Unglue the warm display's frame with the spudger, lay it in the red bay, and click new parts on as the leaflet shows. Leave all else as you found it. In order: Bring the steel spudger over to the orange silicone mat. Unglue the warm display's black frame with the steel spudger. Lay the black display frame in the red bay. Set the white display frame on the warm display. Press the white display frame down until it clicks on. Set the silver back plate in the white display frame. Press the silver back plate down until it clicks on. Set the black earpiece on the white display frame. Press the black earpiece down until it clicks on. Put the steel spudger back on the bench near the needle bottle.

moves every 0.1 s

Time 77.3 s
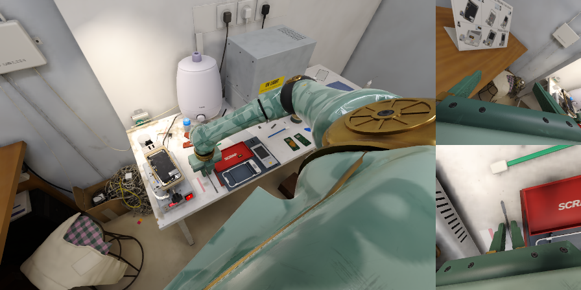C551 R487662346499600499588501548013e549570346 L384603184438541567557464574110e401510141 E454551

hold
hold
hold
hold
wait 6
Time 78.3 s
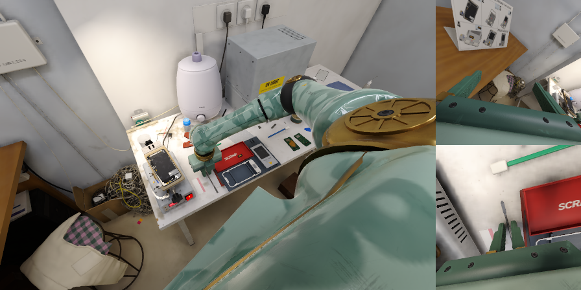C551 R487662346499600500588501548013e549570346 L384603184438541567557464574110e401510141 E454551

R500490500
R499479499501501500500
R494467496503506500500
R490460492504511499500
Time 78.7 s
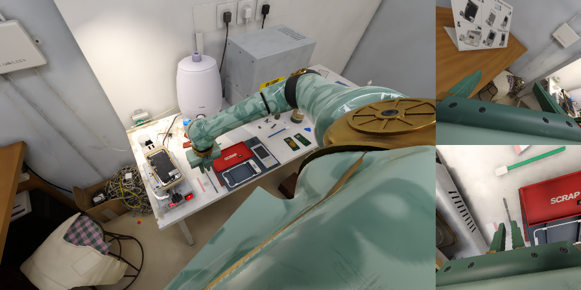C551 R485653345499600502590500543013e551567348 L384603184438540567557465574110e401510141 E454551

R485455489505515498500
R483454487507518498500
R483458487508520498500
R483464487508521498500
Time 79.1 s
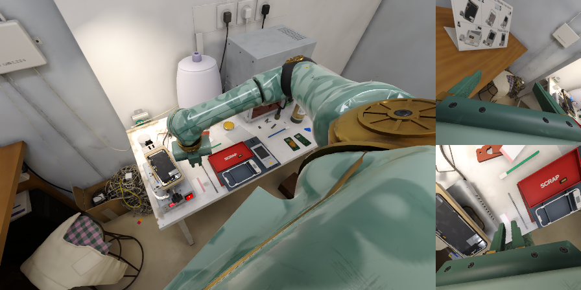C551 R479635340503599512598495518013e546561350 L384603184438540567557464574110e401510141 E454551

R484473487509524497500
R484481487510527497500
R485490487511529497500
R485496487512530496500e452491495
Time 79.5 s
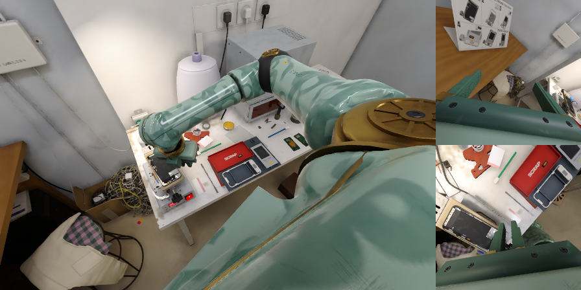C551 R473628335514596523597491478013e531557351 L384603184438541567557464574110e401510141 E454551

R486499487513531496500e450490492
R486499487513531497500
R486500486512532497500
R487500486512531497500
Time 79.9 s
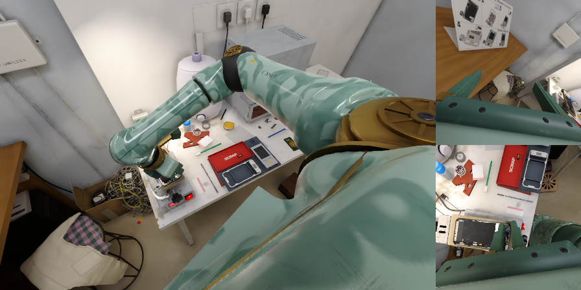C551 R467628329531591529577494436013e511553347 L384603184438541567557465574110e401510141 E454551

R489501488511527497500
R491503490509521498500
R495508494505512499500
R499512498502505500500
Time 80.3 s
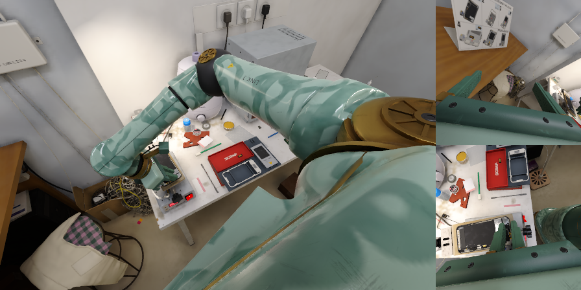C551 R464630326541586529558500418013e499552341 L384603184438541567557464574110e401510141 E454551

R501509500
R500503500
hold
hold
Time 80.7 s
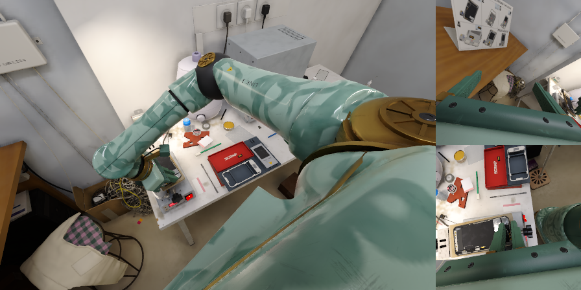C551 R463632326541586529557501418013e499553340 L384603184438541567557464574110e401510141 E454551

hold
hold
hold
hold
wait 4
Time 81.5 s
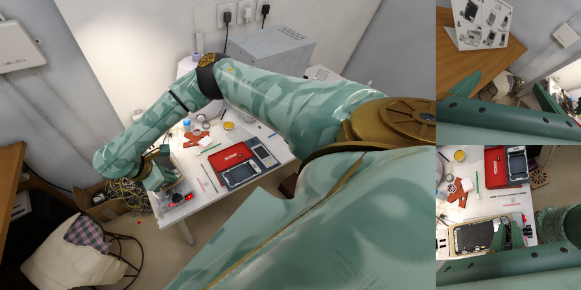C551 R463632326541587529558501418013e499553340 L384603184438541567557464574110e401510141 E454551

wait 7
R500501499
R500502499
R501504499
R501505499499500500500
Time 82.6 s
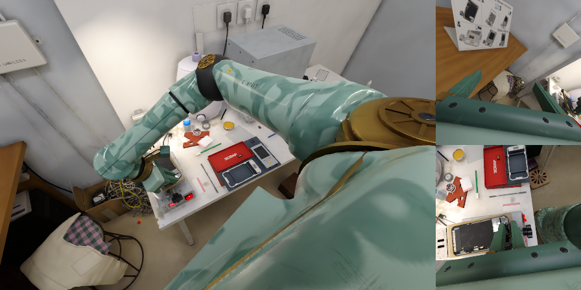C551 R464633325541587529557500418013e499554340 L384603184438541567557464574110e401510141 E454551

R501504499
R500503500
R500503500
R500503500
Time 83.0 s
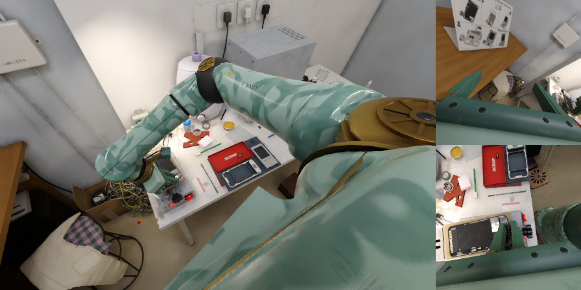C551 R463635325541587528557500418013e499556339 L384603184438541567557464574110e401510141 E454551

R500502500
R500500500
hold
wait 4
R501500500500500500487
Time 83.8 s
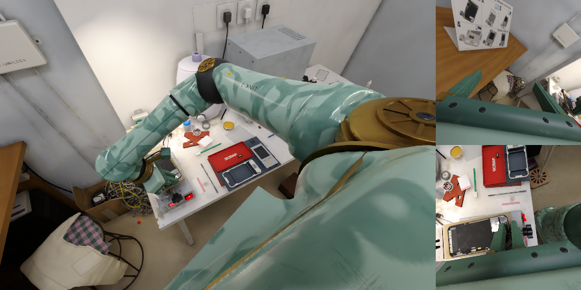C551 R463635325541587529558500418013e499556339 L384603184438541567557464574110e401510141 E454551

hold
hold
hold
hold
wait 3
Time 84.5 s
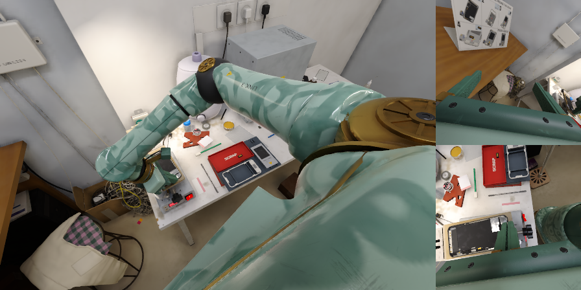C551 R463635325541587529558500418001e499556339 L384603184438541567557464574110e401510141 E454551

hold
hold
hold
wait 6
R501499500
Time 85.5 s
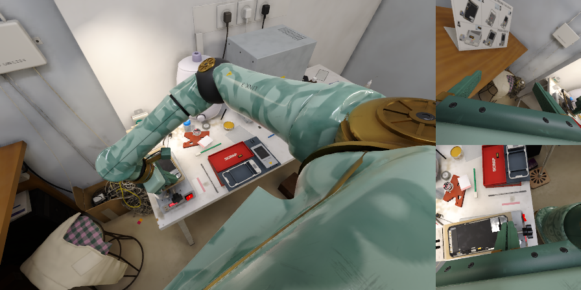C551 R463635325541587529558500418001e499556339 L384603184438541567557464574110e401510141 E454551

R501498500
R500497500
hold
hold
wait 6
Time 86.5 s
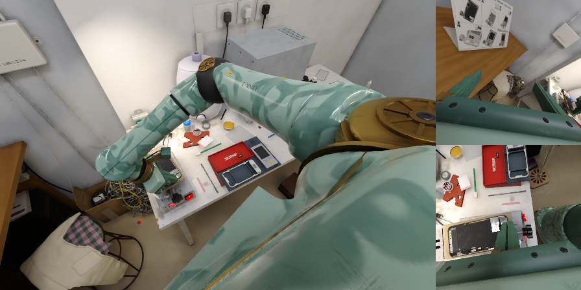C551 R463635325541587528557500418001e499556339 L384603184438541567557464574110e401510141 E454551

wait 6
R501498500
R501499500501500500512
hold
R500500499
hold
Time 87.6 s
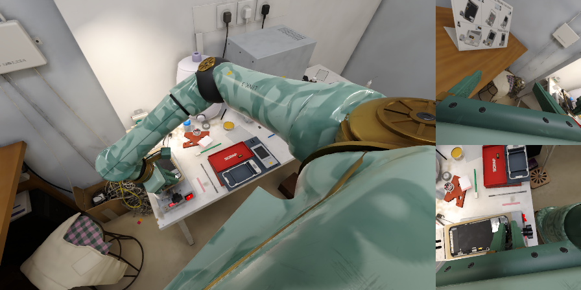C551 R463635325541587529557500418013e499555339 L384603184438540567557464574110e401510141 E454551

hold
hold
hold
hold
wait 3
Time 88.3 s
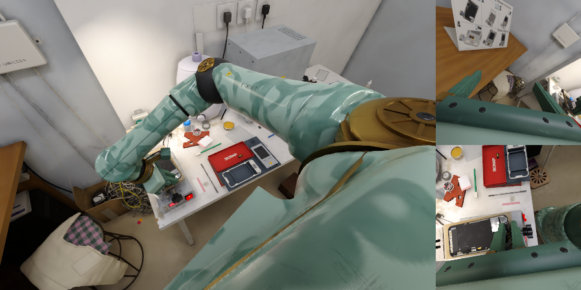C551 R463635325541587529557500418013e499556339 L384603184438541567557464574110e401510141 E454551

hold
hold
hold
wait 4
R503494502499497501500
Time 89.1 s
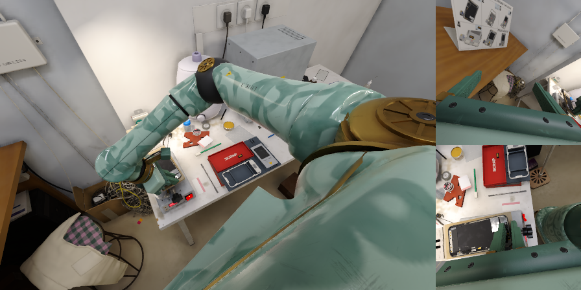C551 R463635325541587529558500418013e499556339 L384603184438541567557464574110e401510141 E454551

R506490506497491502500
R512492514493477506500
R518498520490464508500
R523501523487457509500
